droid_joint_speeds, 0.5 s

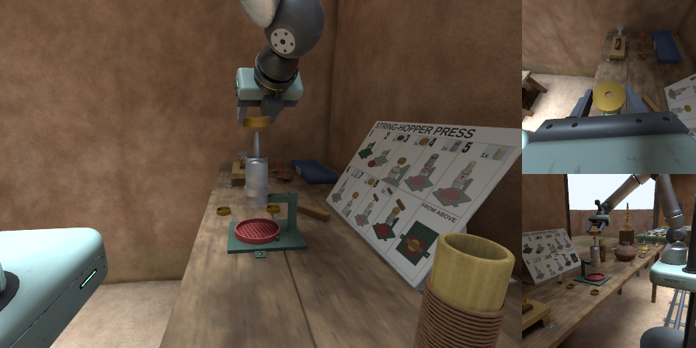R joints -17 15 -3 116 67 68 55, 421 295 1043, -16 83 -53, 98 18 0, 59. Torso joints 458. Base. Camera 382 -229 1052, 9 96 -25, 100 -9 -1

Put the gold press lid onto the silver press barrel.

[-0.07, 0.11, -0.08, 0.07, 0.09, -0.04, -0.19, 0.56, -0.002, 0.000, 0.000, 0.000]
